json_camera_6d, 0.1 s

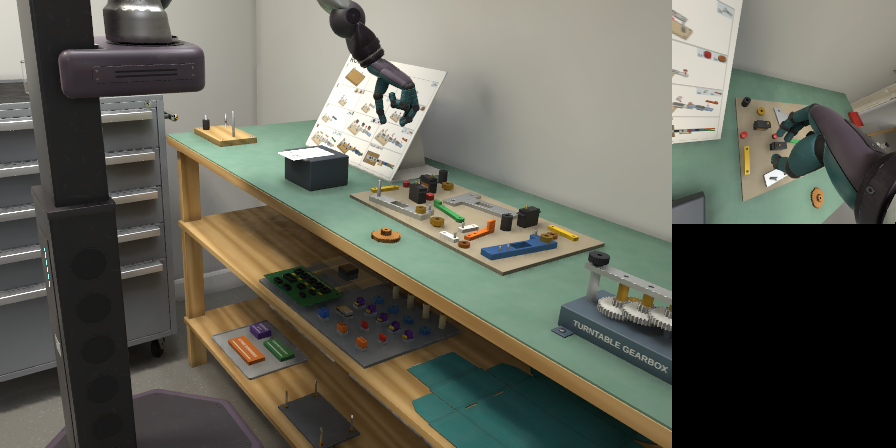R 128 -235 1393, -5 93 36, 100 7 -4, 27, tips 15 26 124, 24 68 125, 6 68 125, -10 40 66, -21 39 60. Base. Camera 1301, 4 -93 -36
{"arm": {"position": [0.128, -0.235, 1.393], "rotation": [0.061, -0.357, 0.932, 0.997, 0.066, -0.040], "gripper": 0.027, "thumb": [0.015, 0.026, 0.124], "index": [0.024, 0.068, 0.125], "middle": [0.006, 0.068, 0.125], "ring": [-0.010, 0.040, 0.066], "little": [-0.021, 0.039, 0.060]}, "base": [0.000, 0.000, 0.000]}

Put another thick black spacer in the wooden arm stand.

{"arm": {"position": [0.181, -0.214, 1.344], "rotation": [0.198, -0.345, 0.917, 0.979, 0.109, -0.171], "gripper": 0.027, "thumb": [0.016, 0.025, 0.124], "index": [0.024, 0.068, 0.125], "middle": [0.006, 0.068, 0.125], "ring": [-0.010, 0.040, 0.066], "little": [-0.021, 0.039, 0.060]}, "base": [0.000, 0.000, 0.000]}
